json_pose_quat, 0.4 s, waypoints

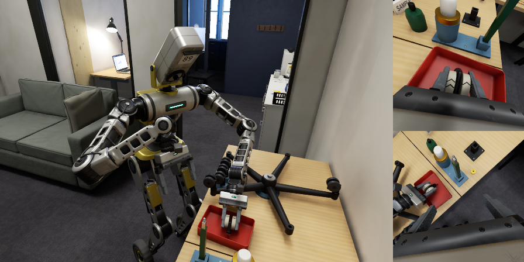R 430 -219 261, 42 0 -91, 0 -100 0, 110. L 545 -65 51, 45 -63 -63, -82 -58 0, 42. Base. Camera 937 -596 767, -68 59 -44, 65 76 3
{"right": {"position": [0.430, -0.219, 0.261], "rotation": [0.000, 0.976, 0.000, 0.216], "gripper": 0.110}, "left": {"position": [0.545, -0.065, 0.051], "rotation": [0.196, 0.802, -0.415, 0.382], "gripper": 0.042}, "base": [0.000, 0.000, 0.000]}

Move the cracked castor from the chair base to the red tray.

{"left": {"position": [0.545, -0.064, 0.047], "rotation": [0.194, 0.805, -0.417, 0.375], "gripper": 0.060}}
